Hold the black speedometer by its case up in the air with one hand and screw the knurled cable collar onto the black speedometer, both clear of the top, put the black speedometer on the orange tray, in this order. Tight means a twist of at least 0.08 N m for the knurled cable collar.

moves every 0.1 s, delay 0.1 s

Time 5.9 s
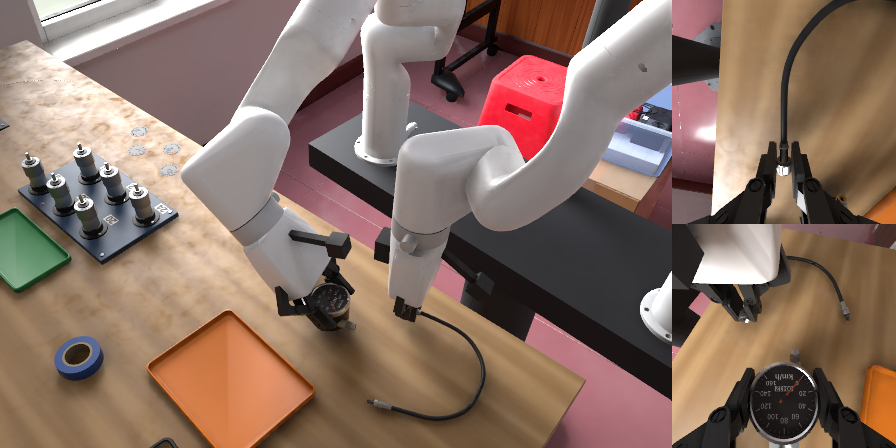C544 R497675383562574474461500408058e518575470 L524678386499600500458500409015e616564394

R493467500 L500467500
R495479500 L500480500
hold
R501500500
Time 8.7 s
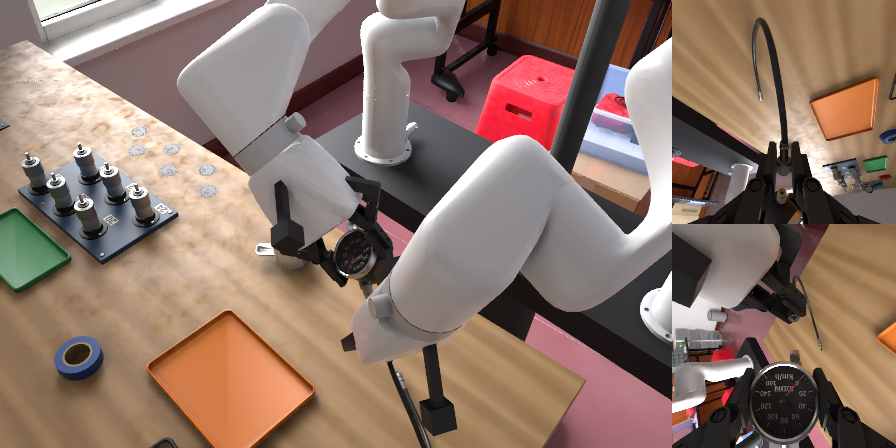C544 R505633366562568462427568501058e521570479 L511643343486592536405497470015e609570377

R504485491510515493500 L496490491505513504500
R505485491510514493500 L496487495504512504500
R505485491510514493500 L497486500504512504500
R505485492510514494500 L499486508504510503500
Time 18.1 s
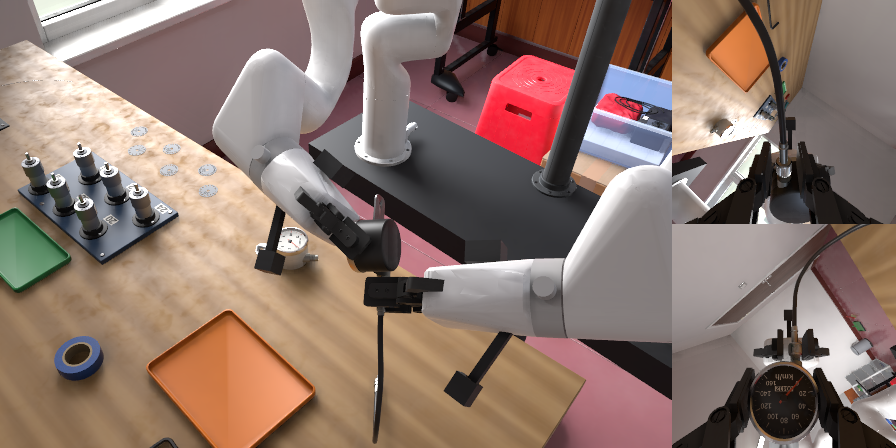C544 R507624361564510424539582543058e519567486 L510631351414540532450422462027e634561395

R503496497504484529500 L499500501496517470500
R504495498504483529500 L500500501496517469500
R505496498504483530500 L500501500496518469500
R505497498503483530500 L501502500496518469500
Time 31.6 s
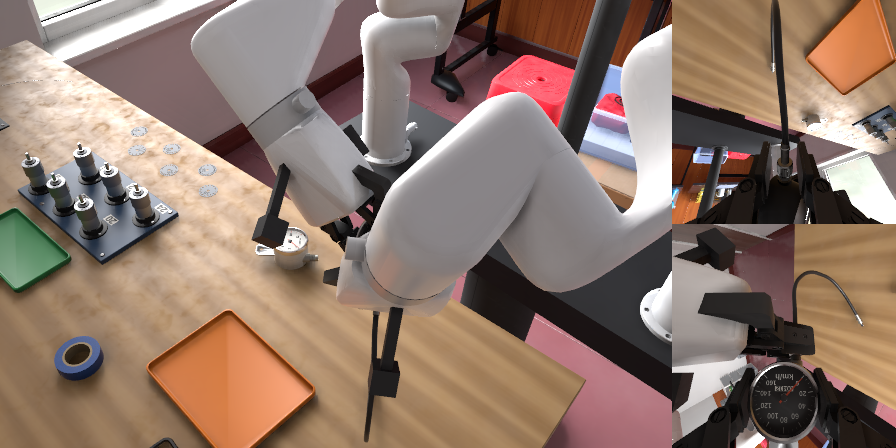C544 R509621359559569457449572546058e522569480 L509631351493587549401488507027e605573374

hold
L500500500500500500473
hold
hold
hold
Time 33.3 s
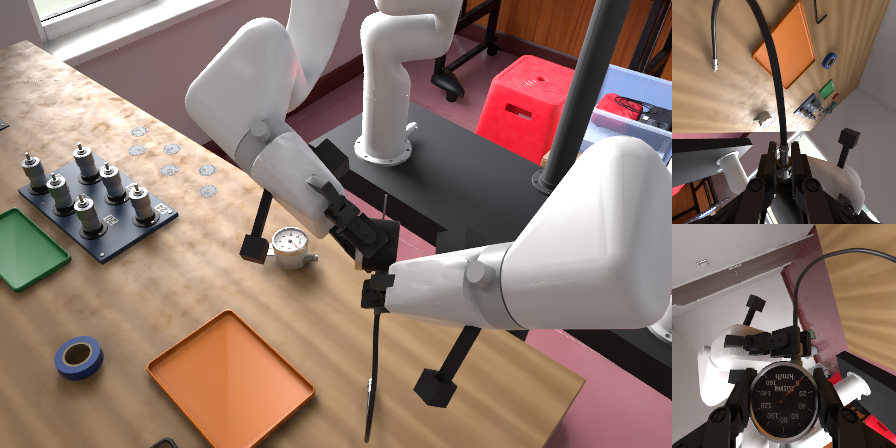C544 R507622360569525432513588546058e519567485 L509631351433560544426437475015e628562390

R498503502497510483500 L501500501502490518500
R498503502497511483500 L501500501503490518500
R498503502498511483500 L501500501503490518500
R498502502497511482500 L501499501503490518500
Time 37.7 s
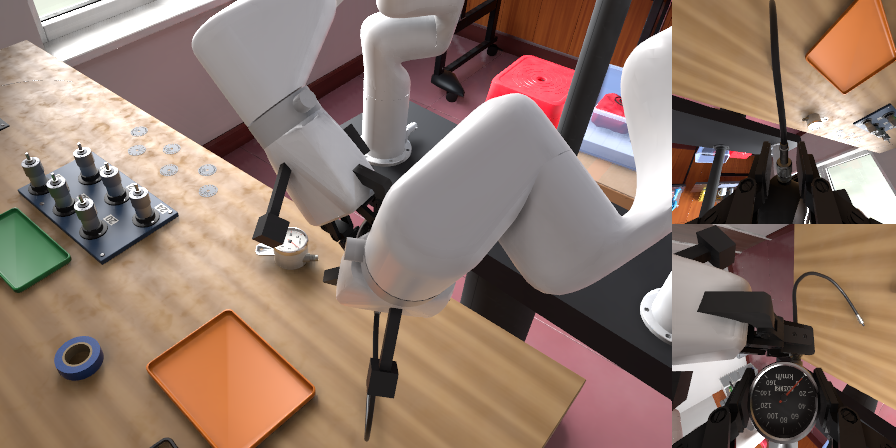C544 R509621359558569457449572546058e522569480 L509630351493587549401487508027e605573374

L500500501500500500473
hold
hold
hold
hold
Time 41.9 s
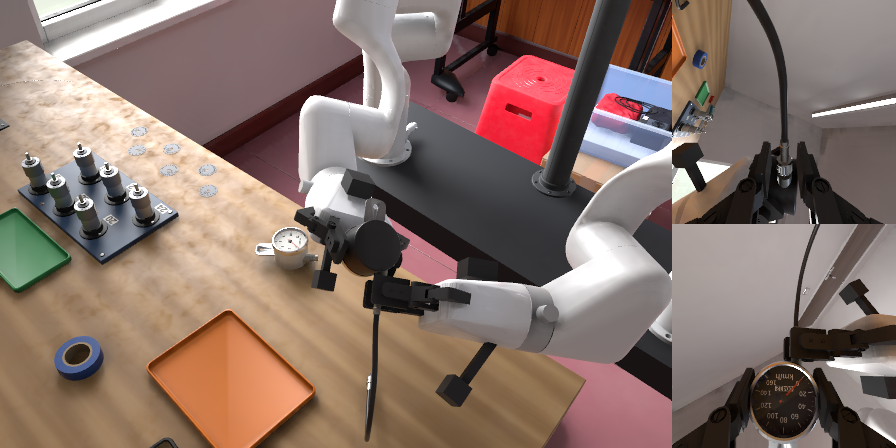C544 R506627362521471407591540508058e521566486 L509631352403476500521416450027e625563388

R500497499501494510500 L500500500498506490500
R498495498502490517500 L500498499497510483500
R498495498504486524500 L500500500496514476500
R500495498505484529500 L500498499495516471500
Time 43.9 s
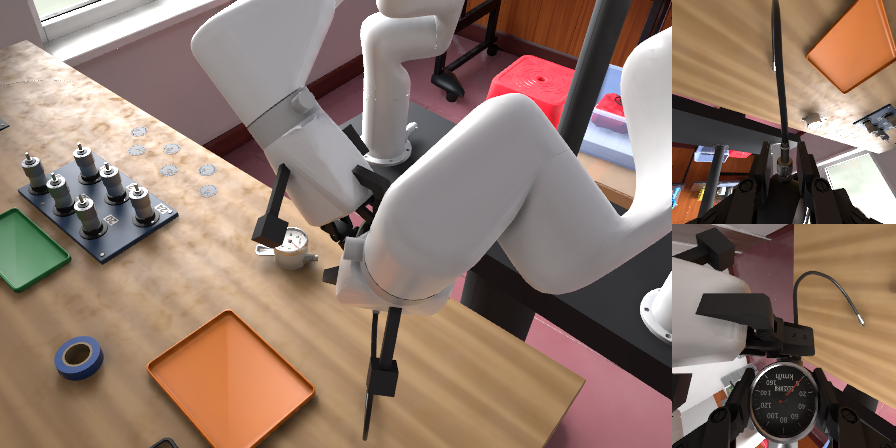C544 R509621359559569457449572547058e522569480 L509630351493587549401488507027e605573373

hold
L500500500500500500473
hold
hold
hold
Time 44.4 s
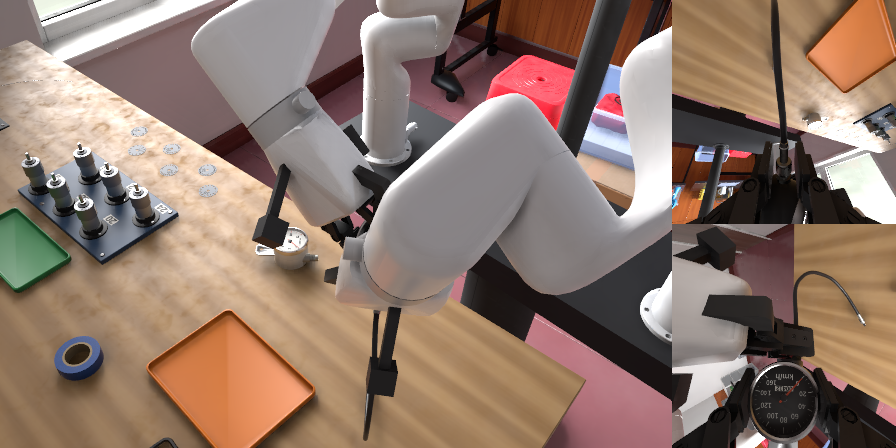C544 R510621359559569457449572547058e522569480 L509630351493587549401488507016e605573373

R500499500500500499500 L500500500501500501500
R499500500499504493500 L500500500502497507500
R498500500497507487500 L500500500503494514500
R497500502496509484500 L500500502504492517500
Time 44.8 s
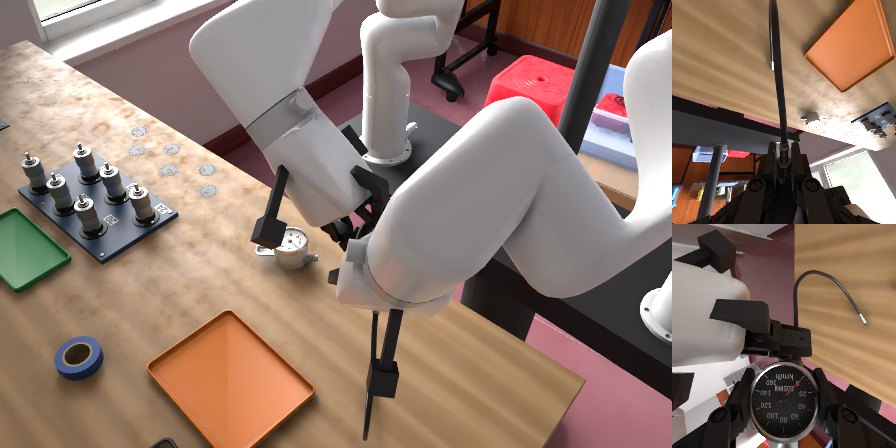C544 R509621359561566456453575548058e521569480 L509630351489586550401484505015e607572374

R497500501497510484500 L500500501503491517500
R498501501497511483500 L501500502503490517500
R498500501497510483500 L501500501503490518500
R498501502497510483500 L500500502503490518500
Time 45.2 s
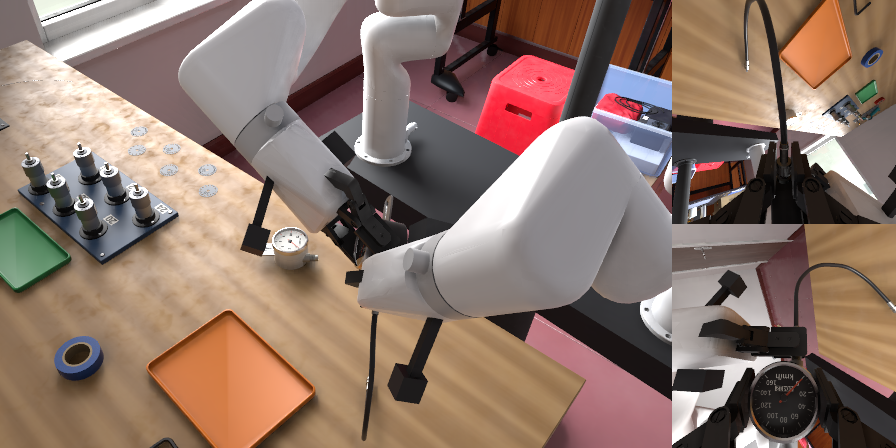C544 R508622359568547444480585548058e519568483 L509630351462577551409460492015e618566381

R498501501497510484500 L500500502503490517500
R498502502497511483500 L501500502503490517500
R498502501497511483500 L501501501503490517500
R498503502497510483500 L500501502503490518500
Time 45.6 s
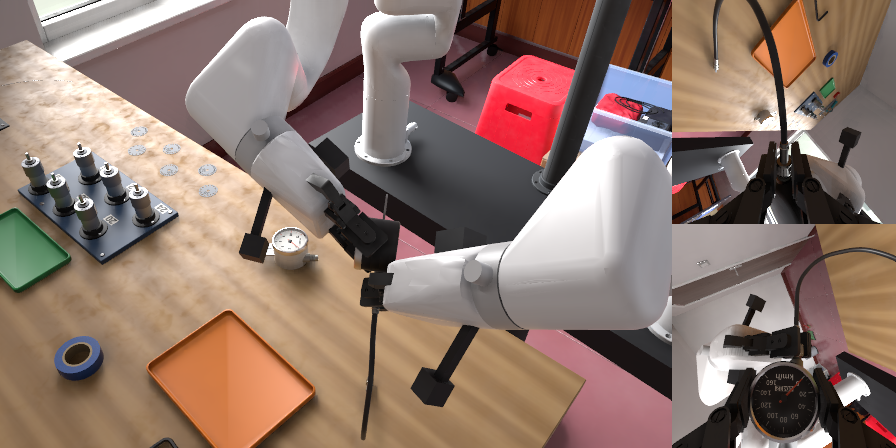C544 R507622360569528433509588546058e518567485 L509630351437562546424439478015e626562388

R498502501497510483500 L501500501503489518500
R498503502497510483500 L501501501503490517500
R498503502497511483500 L501500502503490518500
R498503502497511483500e504499501 L500500502503490518500
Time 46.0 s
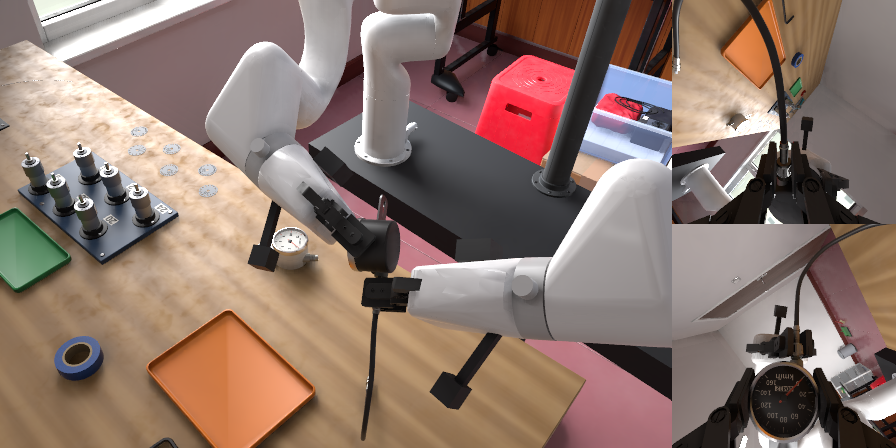C544 R507623361563508423537584540058e518566486 L509631351417542537445424465015e631561393

R499502502497511483500 L500500502503490518500
R498503501497510483500 L500500501503490518500
R499503501497510482500 L500500501503490518500
R500503501496510482500 L501500501503490518500
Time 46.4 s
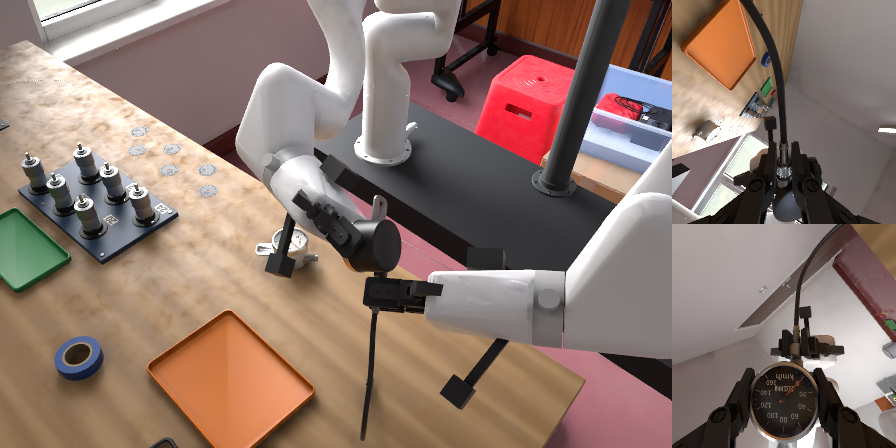C544 R506624362551491414562573529058e519566487 L509631352405518526472415455015e632561394

R500503501496510482500 L500500501503490518500
R500503501497510483500 L500500501503490518500
R500503501497510483500 L500501501503491518500
R501502501497508486500 L500500501503492516500
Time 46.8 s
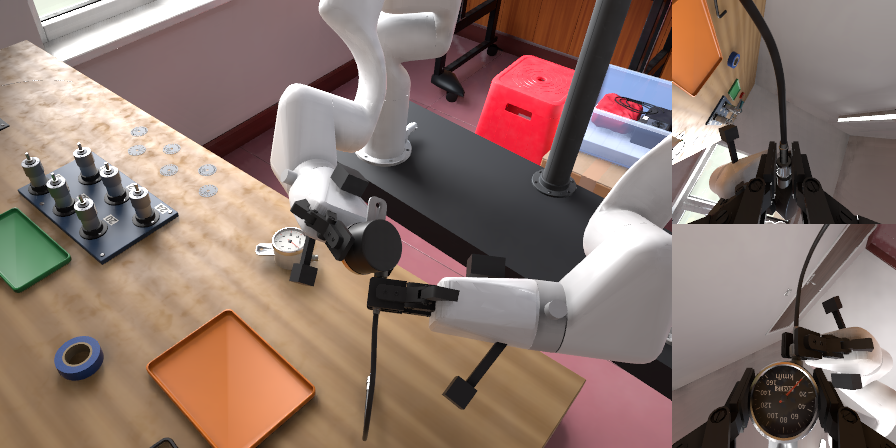C544 R506626362531476408584552515058e520566487 L509631352401490509504414450015e629562391

R501501500497506489500 L500501500502494512500
R500499500498503494500 L499499501501497506500
L500501501501499502500
hold
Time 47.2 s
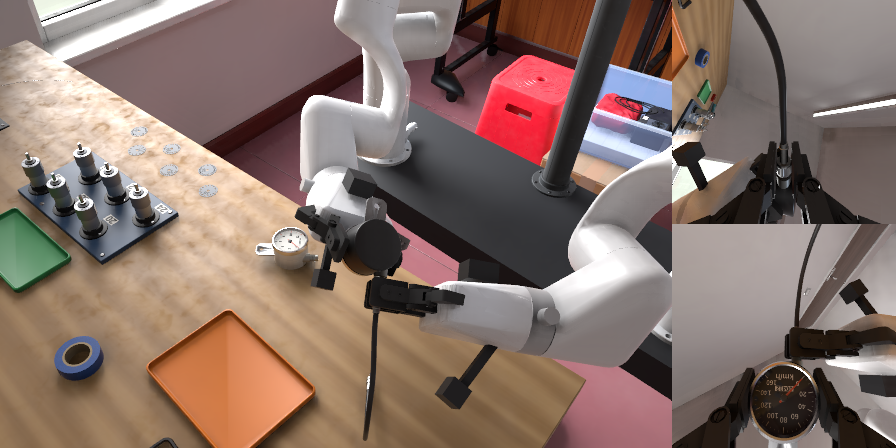C544 R506627363520470407591541507058e521566486 L509631352403477502519416449015e625563388

hold
hold
hold
L500500500500500500512
hold
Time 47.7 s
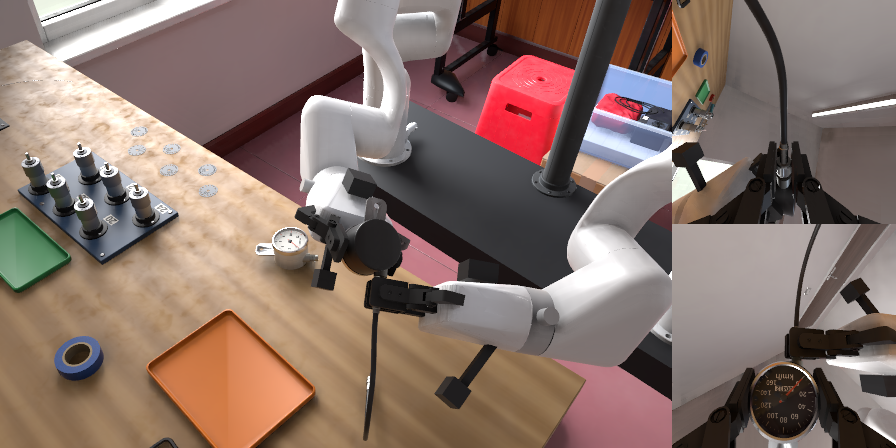C544 R506627363521470407591541507058e521566486 L509631352403476501520416449017e625563388

hold
hold
R500499500500498503500 L500500500499502497500
R500498499501495510500 L500500500498506490500
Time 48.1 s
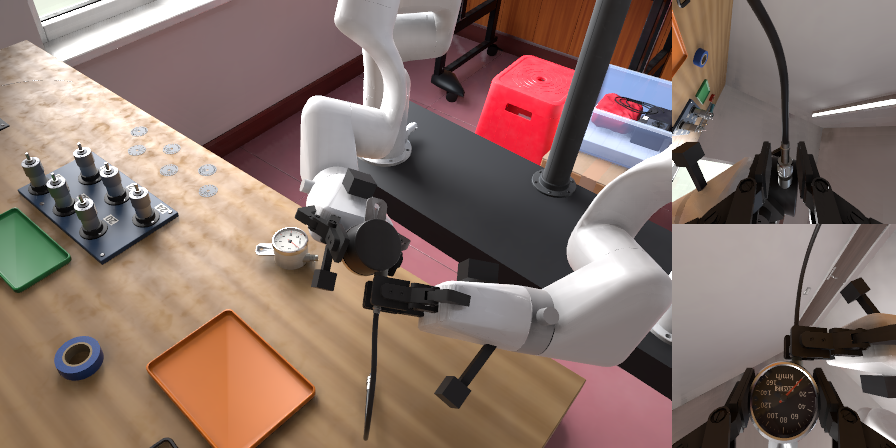C544 R506626362521470407591541507058e521566486 L509631352403476502519416449027e625563388

R499496498503490518500 L500498500497511483500
R499495498504486524500 L500499500496514476500
R498494498505484528500 L500499499494516472500
R499495498506483529500 L500498498494517470500
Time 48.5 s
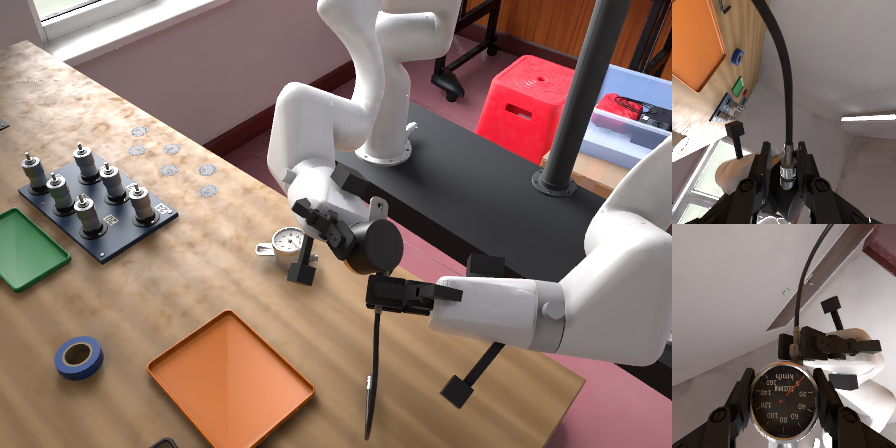C544 R506625362542482411574564522058e519566487 L509631353402503518488413451027e630562392

R500494497506483530500 L500498498494517469500
R500495497506483530500 L500499499494517470500
R501496497506483530500 L499500500494517470500
R502496497505483530500 L499500500494518470500
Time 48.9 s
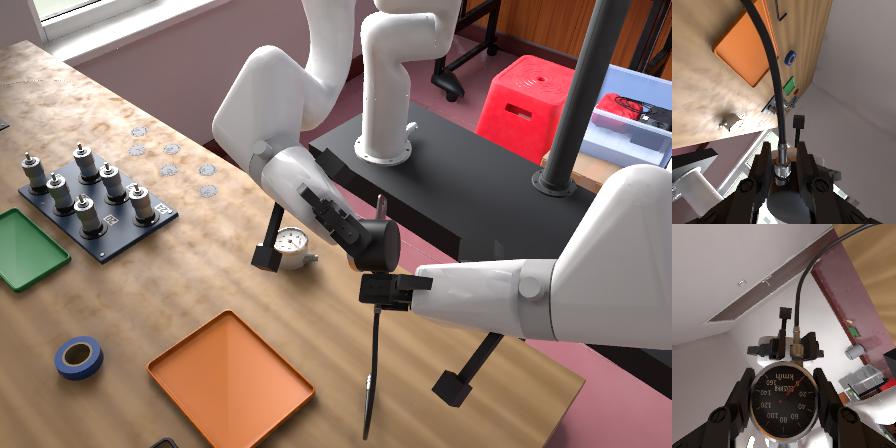C544 R507623361564511424533585541058e518566487 L509630352419544539443425466027e631561393

R503496498505483529500 L499500501494518470500
R505496497506483529500e507504490 L500501500494518469500
R504496497506484529500 L500501501495518469500
R505496498505483530500 L500501501495518470500
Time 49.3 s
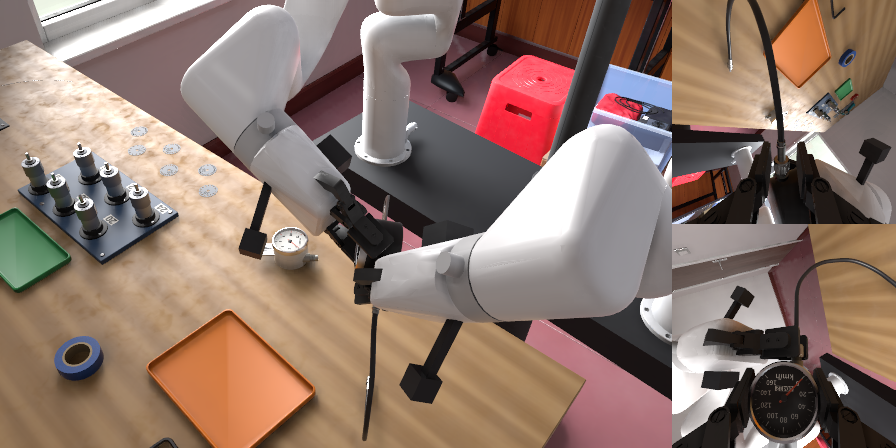C544 R508622359567549445478584549058e520568483 L509630351462578551408461492027e618566381

R504498499504486525500 L501503501495515474500
R503498499503490517500 L501502500497510482500
R502500499502495509500 L501501502499506490500
R501499499 L501501502500503495500
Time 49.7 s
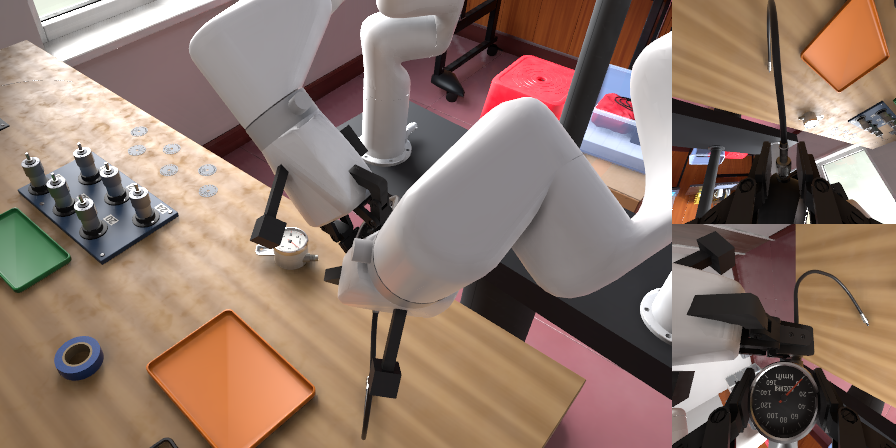C544 R509621359559568457450573547058e522569480 L509630351490586550401485506027e607572374

L500501503
hold
hold
hold
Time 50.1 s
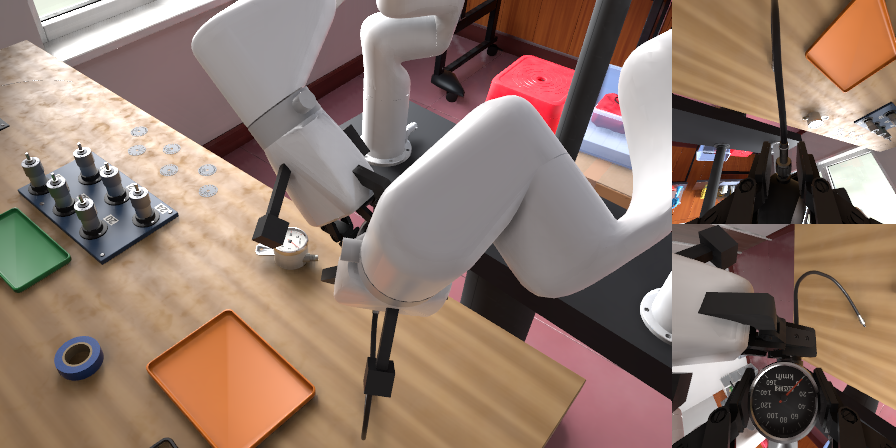C544 R510621359559569457449572546058e522569480 L509630351494586550401488508027e605574373

hold
L500500501
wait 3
L500500500500501500473
hold
L500500500500500500500
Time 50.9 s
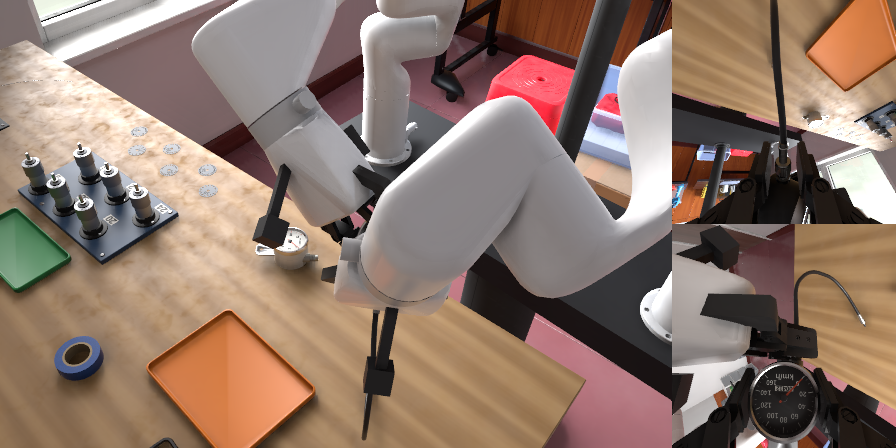C544 R510621359559569457449572546058e522569480 L509630352494586550401488509026e605574373

hold
hold
hold
R499500501500502496500 L500500500501498504500
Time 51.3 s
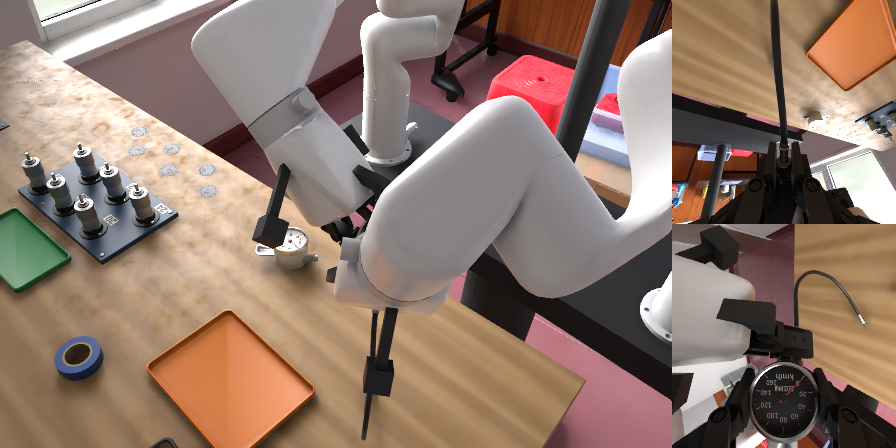C544 R509621359559569457449572546058e522569480 L509630352494586550401488509015e605574373

R498500501498506489500 L500500500502495511500
R498500501497509485500 L501500499503492516500
R497500501497510484500 L501499500503490517500
R497500501497510484500 L502499500503490517500
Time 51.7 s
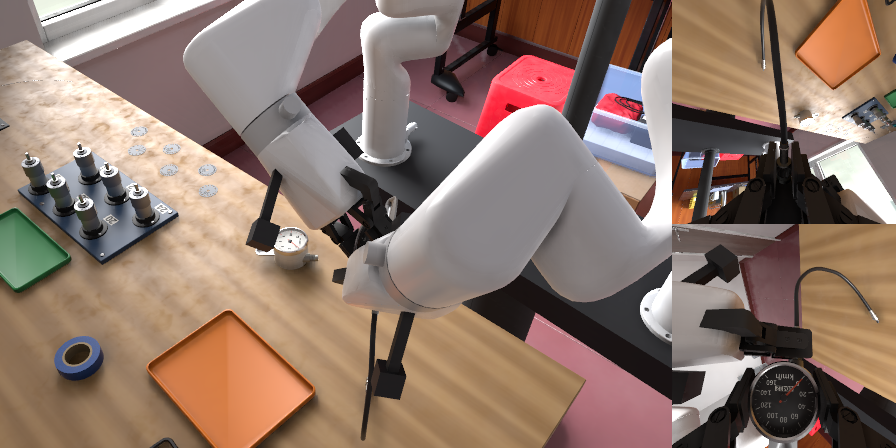C544 R509622359564559451463580548058e521569481 L509631352480583552403475502015e611570376

R497501502497511483500 L501500500503490518500
R497501502497511483500 L501500500503490518500
R497501502498511483500 L501500500503490517500
R497501502497511484500 L501499500503489517500
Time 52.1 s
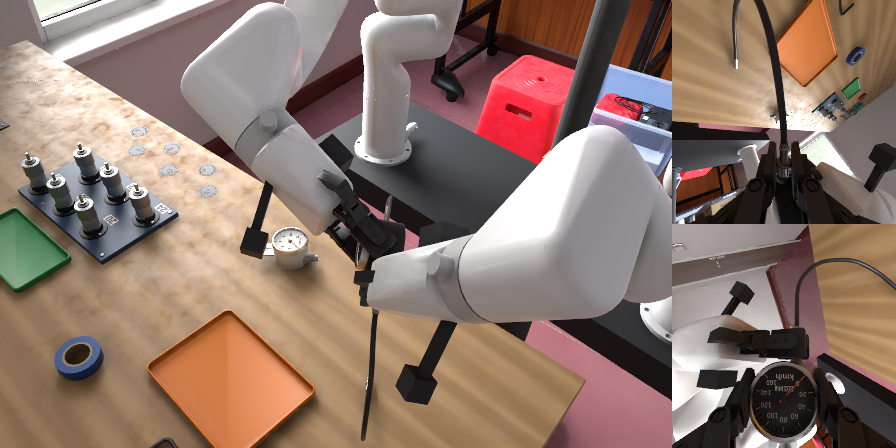C544 R508622360569540440491587548058e519567484 L509631352452572550413452487015e622564384

R497502502497510484500 L502500500503489517500
R497502503497510483500 L502501500503489518500
R497502502497511483500 L501500500503490518500
R497503502497511483500 L501500500503490518500
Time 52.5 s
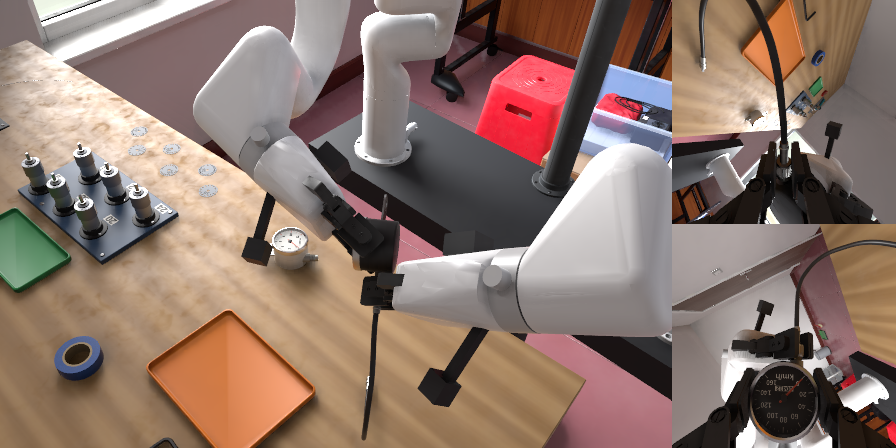C544 R507623360567521429520588544058e518567486 L509630352429555544431433473015e629562390

R497502502497511483500 L501500499503490518500
R497503502497511483500 L501501500504489518500
R498503502497511483500 L502500500504489518500
R499503502497511482500 L502500500503490517500
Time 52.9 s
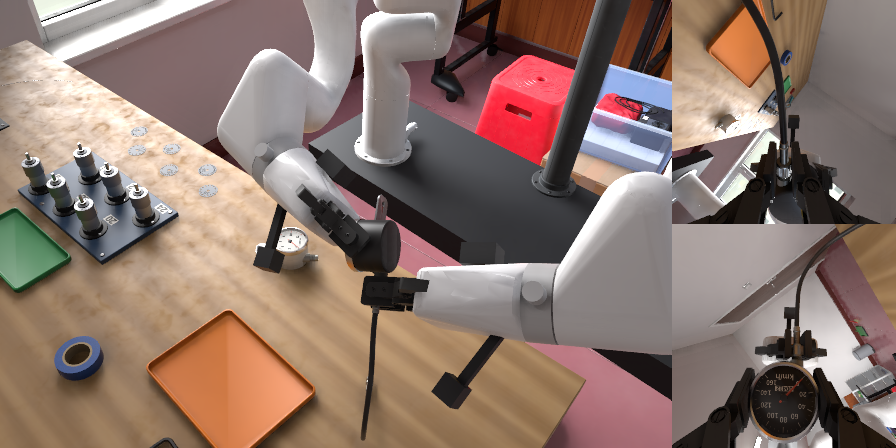C544 R506624361559502419547581536058e518566487 L509631352412533534455420461015e632561393

R498502502496511482500 L501500500503490517500
R498503502497510483500 L501501500503490518500
R499503502497510483500 L501501500503490518500
R499502502496511483500 L501500500503490518500
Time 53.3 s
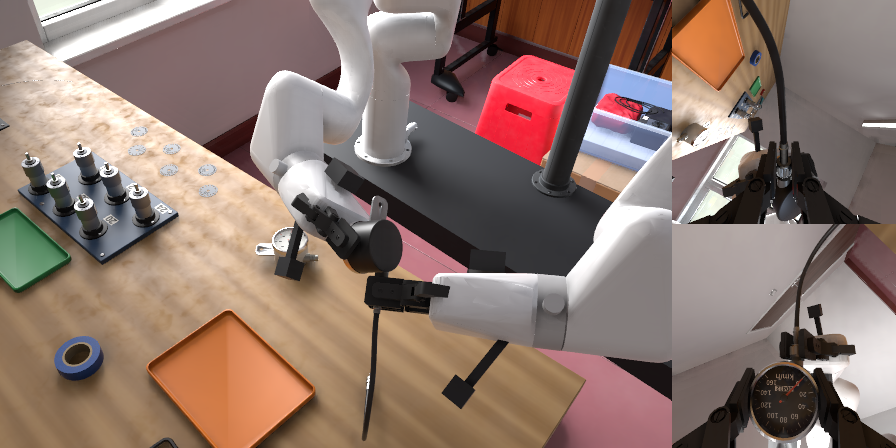C544 R506625362544486411570567525058e518566488 L509631352403509521482414453015e632561394

R500502501496511483500 L501501499503490518500
R500502501496509485500 L501501499504490517500
R500501501497507488500 L501501499503492513500
R500500501497505492500 L501501499502495509500
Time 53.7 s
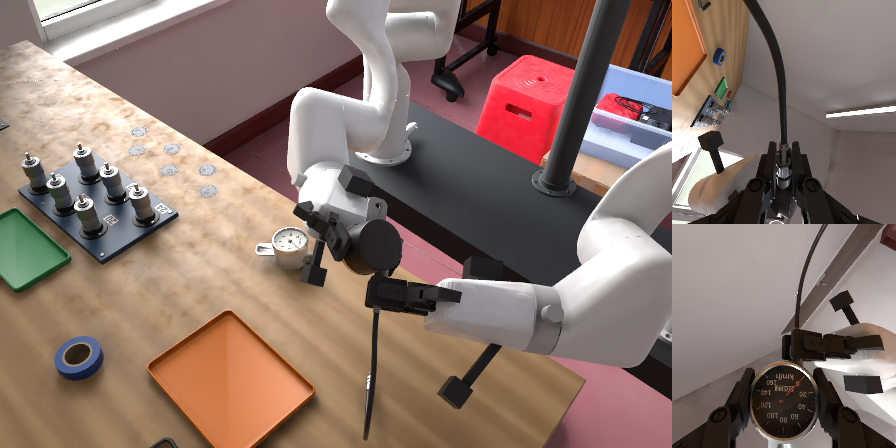C544 R506626362526474407587548511058e520566488 L509631352402484507510415449015e628562390

R500500500498502496500 L501501499
hold
hold
hold
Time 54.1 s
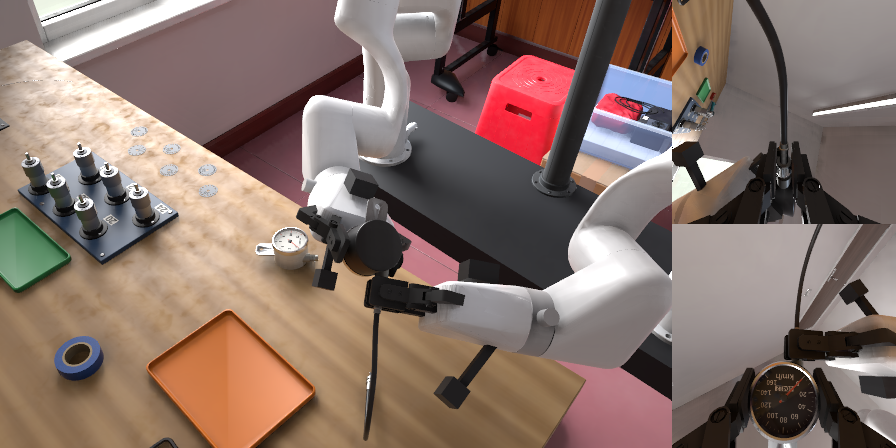C544 R506627363520471406591541506058e520566487 L509631352403476503519417448015e625563388

L501500499500500500512
hold
R500499500500500500500
L500500501
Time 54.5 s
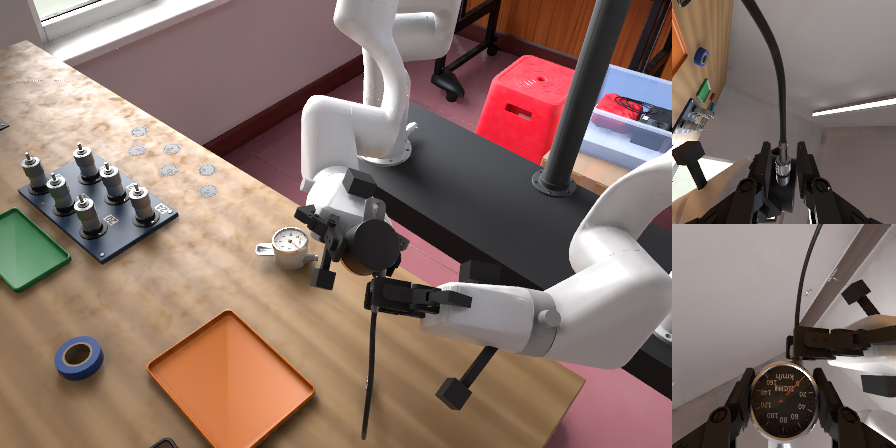C544 R506627363519470406591541506058e520566487 L510631352403476502519416449027e625563388

R502498499500498504500 L500500501500502497500
R501497498501494510500 L500500501498506490500
R499495498503490517500e499500501 L499498500496510483500
R499496498505486524500 L499498499495514476500
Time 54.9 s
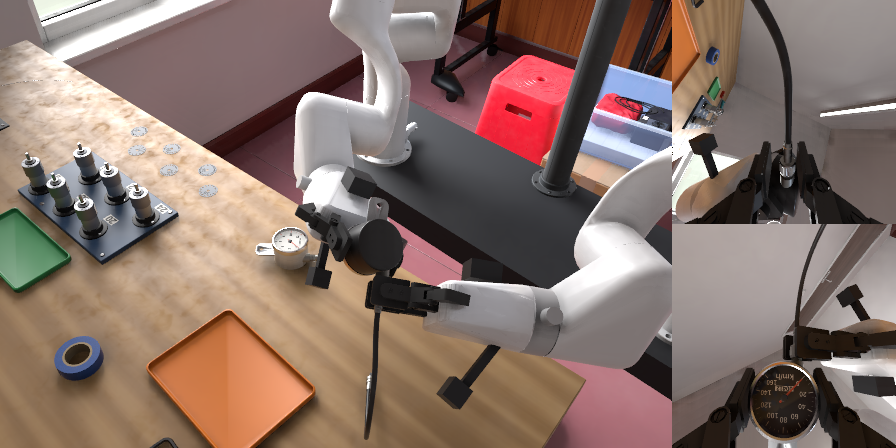C544 R506626362527473407586549511058e520566487 L510631352402485508509414449027e627562389

R500495497506483528500 L500499499495516472500
R499495497506483529500 L501499497494516470500
R499495498506482530500 L500499499494517470500
R501495498506482530500 L499497499493518470500
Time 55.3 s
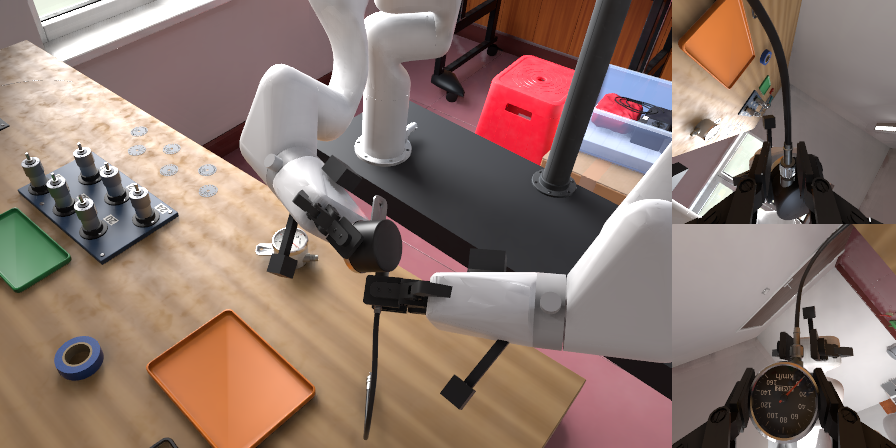C544 R506624361557500418550579534058e518566487 L510630352410529533458419459027e632561394

R501496497506483530500 L499500500494517470500
R503496497505483529500 L499499501494517470500
R503495497505483529500 L499500500494518470500
R503496497506483529500 L500501500494518470500
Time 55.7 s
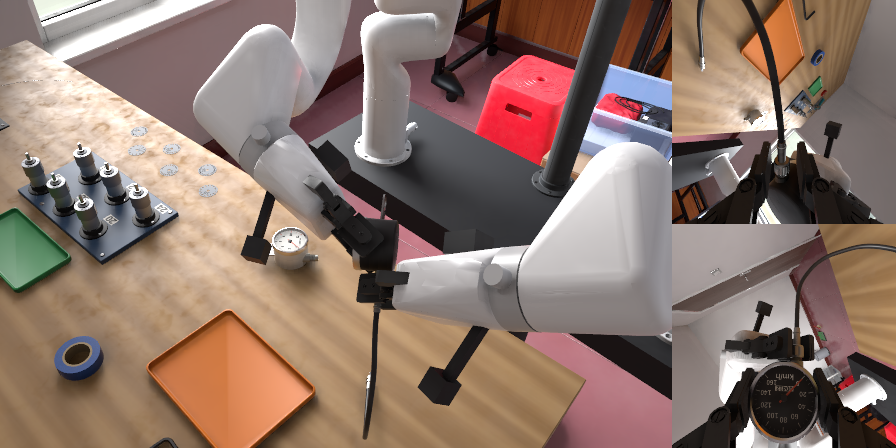C544 R507623360568528432509588546058e518566486 L509630352436562546424439477027e628562390

R505496497506483529500 L500501501494518470500
R506497498505483529500 L500501502494518470500
R504498498504486525500 L500502501496515474500
R503498499503490517500e507504491 L501502501497511482500
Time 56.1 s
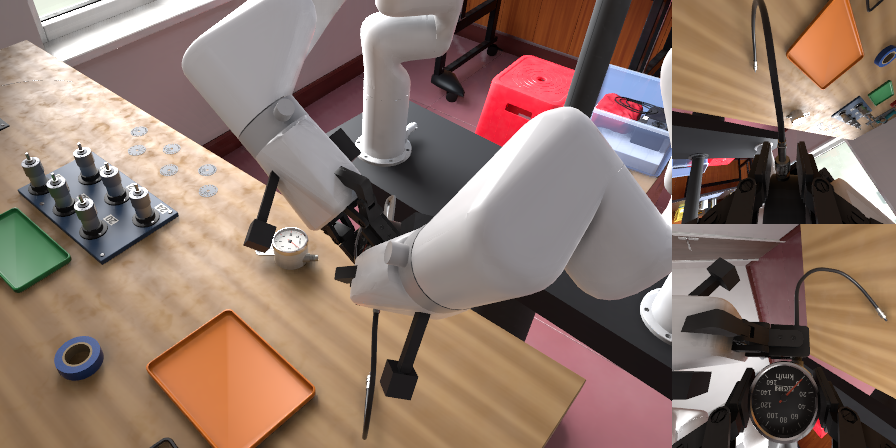C544 R509621359563561452461579548058e520568482 L509630351479584551403475502027e614568378

R501500500502495509500 L501501501499506490500
R501500500501498503500 L501501502500503495500
L500501502
hold
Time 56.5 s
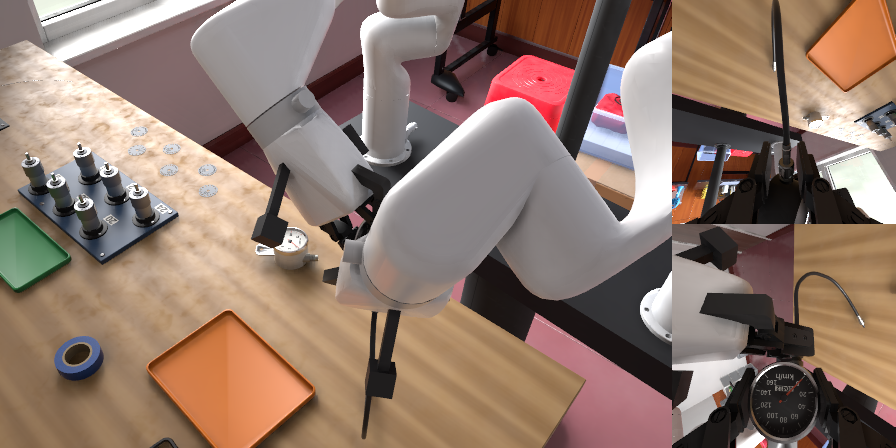C544 R509621359558569457449572546058e522569480 L509630351494586550401488509027e605574373

hold
hold
L499500500500501500500
L498500500499502500473
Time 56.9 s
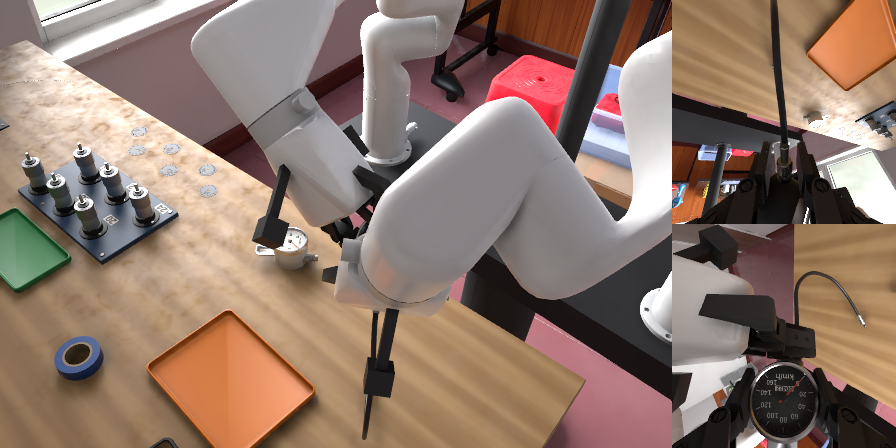C544 R509621359559569457449572546058e522569480 L509630352494586551401488509027e605574372

hold
hold
hold
R501500500500500499500 L500499500500499502500
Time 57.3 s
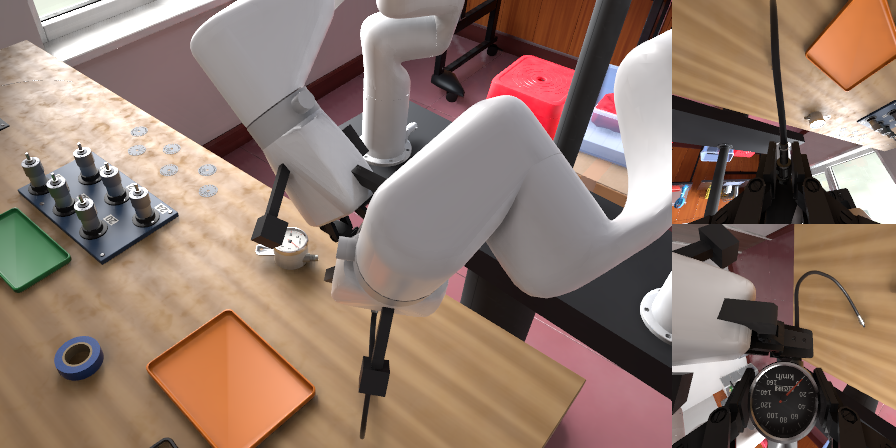C544 R509621359559569457449572547058e522569480 L509630352495586550401488511015e604575372

R499500501499504493500 L500499500502496508500
R498500501497508486500 L500499500503492514500
R498501501497509483500 L500500501503490517500
R498500501497510483500 L501499500503490517500
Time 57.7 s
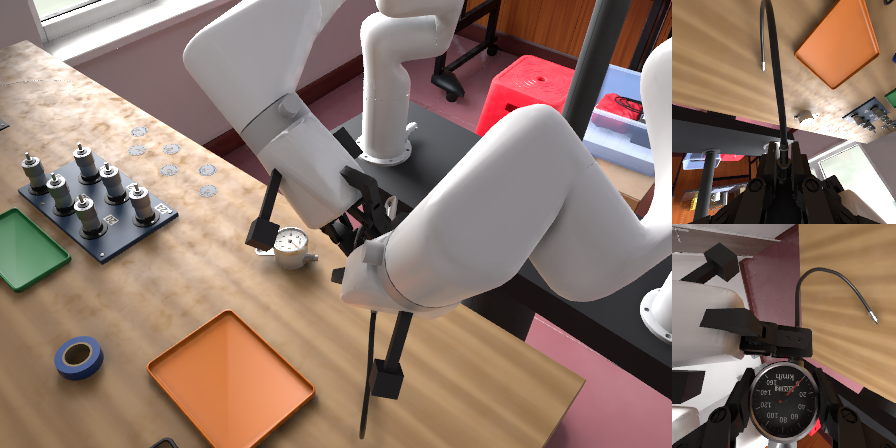C544 R508622359565557450466581548058e520568481 L508631352476583551404471501015e613569377

R498500501497510483500 L501499501504491517500
R498501502497510483500 L501500501504490517500
R498502502497510484500 L501500501504490518500
R498501502497511484500 L501499501503490518500
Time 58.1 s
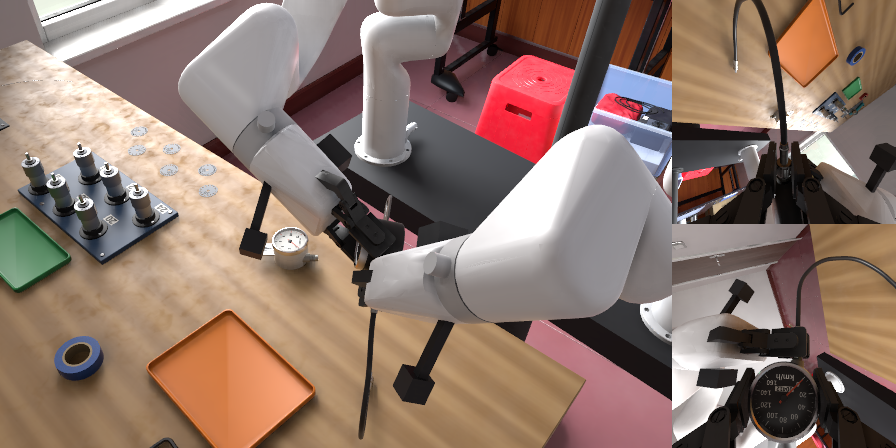C544 R508622360570537439494588547058e519567484 L509630352449570550415449486015e623564384

R497502501497511483500 L500500500503490517500
R497503502497511483500 L500500500503490517500
R497502502497511483500 L501500500504490518500
R498502502496511483500 L501499501504489518500
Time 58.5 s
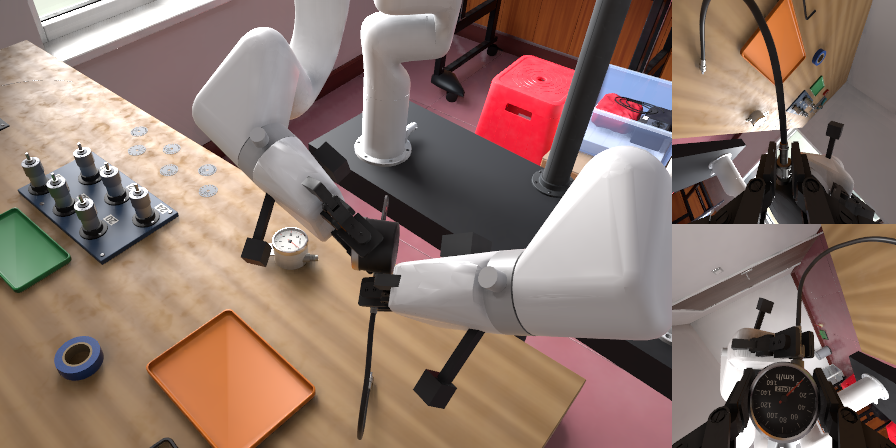C544 R507623360567520429520588543058e518567485 L509631352430556545431433475015e627562389

R497503501496510482500 L501500500503489518500
R497503502496510482500 L501500501503490518500
R498502502496511483500 L500499500504490518500
R499502502497511482500 L500500501504490518500
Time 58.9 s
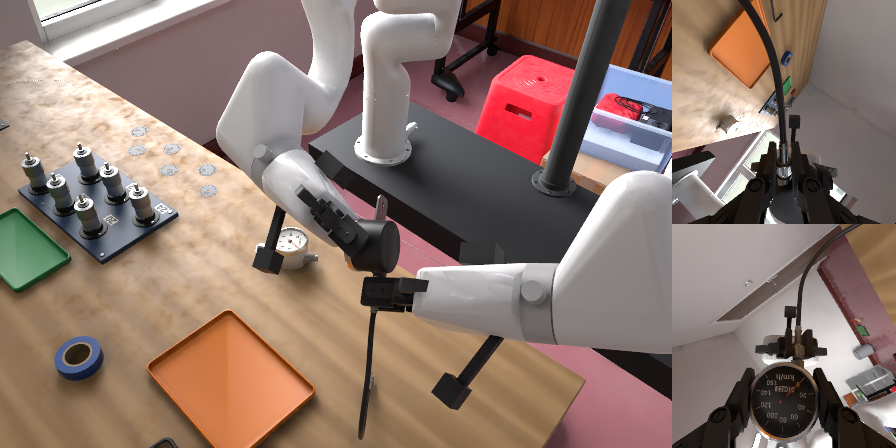C544 R506624361557498418550580533058e518566487 L509631352411531533457419461015e632561393

R499503502497510482500 L500500501503490519500
R500503501496510482500 L500500501503490519500
R500503501496510482500 L500500500503490518500
R500503502497510482500 L500500501503491518500
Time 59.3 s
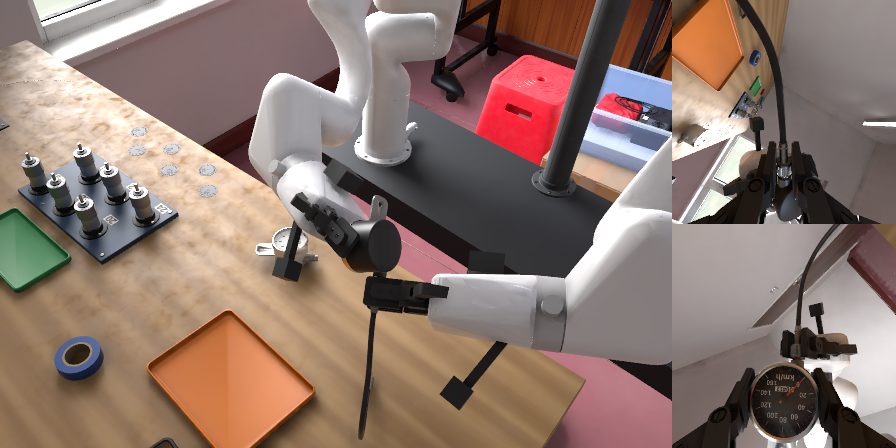C544 R506625362542481411573566521058e518566487 L509631352402506520485413453016e631561393

R500503501497509484500 L500500501503491517500
R501502500497508486500 L501500500503492515500
R501501500498506488500 L500500500502494512500
R501501501498505490500 L500500500501495510500
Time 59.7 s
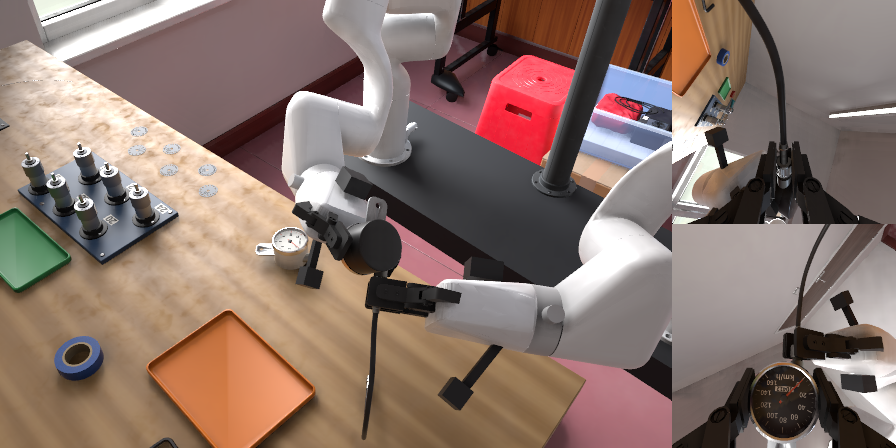C544 R506626362528472408585551511058e519566486 L509631352401487509507414450015e629562391

R501501501498504493500 L500501501501496507500
R501500500499503495500 L500500500501498505500
L500499500501499504500
R500500500500501498500
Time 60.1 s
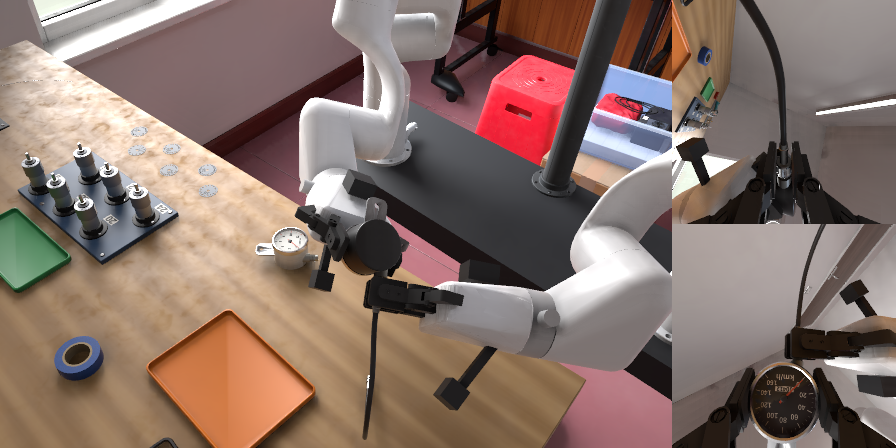C544 R506626362521469407590543505058e520566486 L509631352403477505517416449015e625563388

L500501500500499501500
hold
L500500500
hold
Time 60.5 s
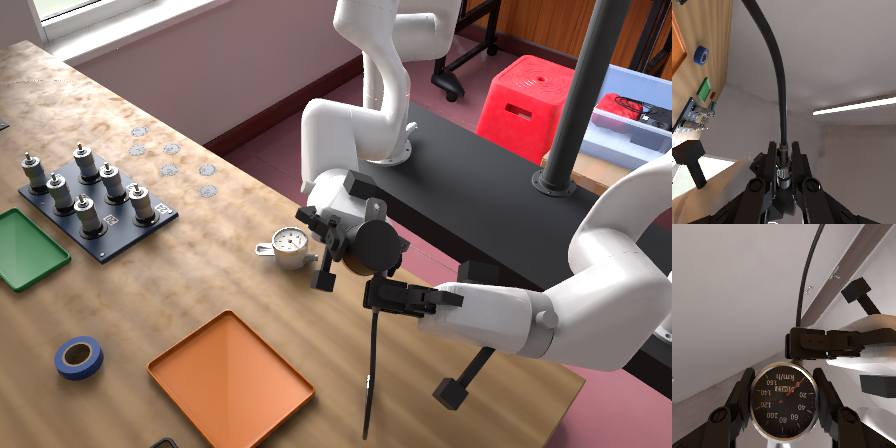C544 R506626362520468407591542505058e520566486 L509631352403476503519416449015e625563387

L500500500500500500512
L500500500
hold
hold
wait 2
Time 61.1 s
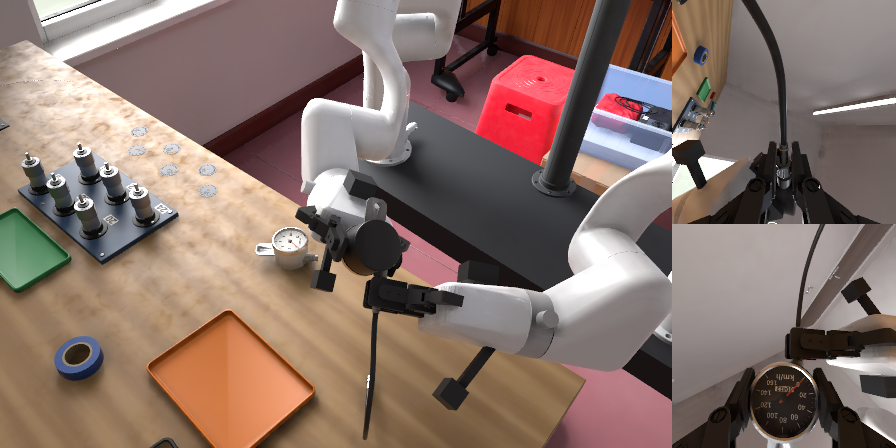C544 R506626362520468407591542505058e520566486 L509631352403476504519416449015e625563387

hold
hold
R501499500499499501500 L500500500499501499500
R500498499500496506500 L500500500498504494500
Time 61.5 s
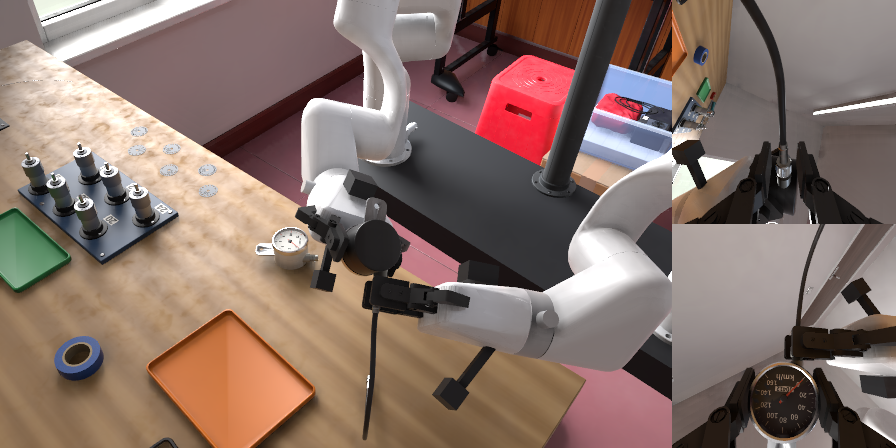C544 R506626362520469407591542505058e520566486 L509631352403476504519416449027e625563387

R499497498502493513500 L500499500497508487500
R498495498504488521500 L499499500496512479500
R500495498506485527500e498499503 L499499501495515473500
R498494498506484529500 L500498498494516470500
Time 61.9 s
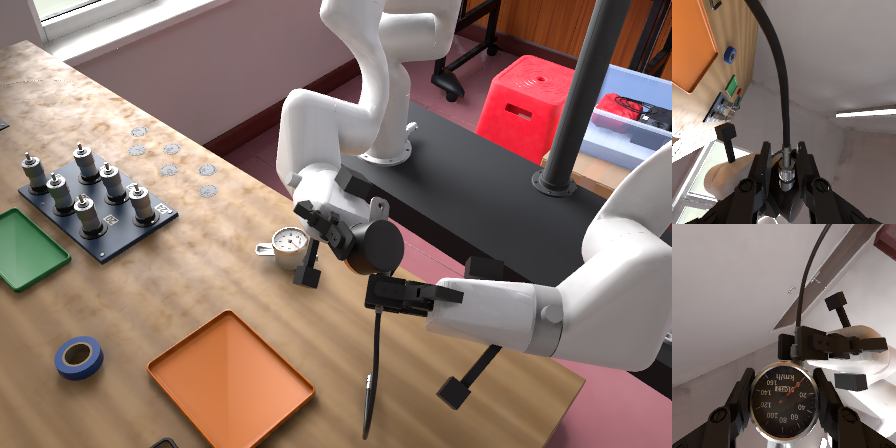C544 R507625362538478410577561518058e519566486 L509631352402498518493413451027e629562391

R500495498506483529500 L501499499493517470500
R500495497506483529500 L500499498493517470500
R500495497506483530500 L499499499493517470500
R502495497506483530500 L499499500493517470500
